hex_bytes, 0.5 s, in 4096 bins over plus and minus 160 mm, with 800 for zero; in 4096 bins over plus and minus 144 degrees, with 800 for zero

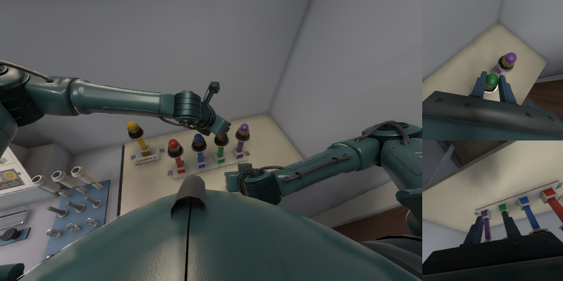R 91 479 236, -5 83 56, -100 0 -9, 41. L 39 386 373, 45 76 47, 73 0 -69, 26. Base. Head -6 51. Camera 613, 0 78 63, 100 0 0

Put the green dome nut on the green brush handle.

8008008008008008009FD787801881800800800DFB800800800800800
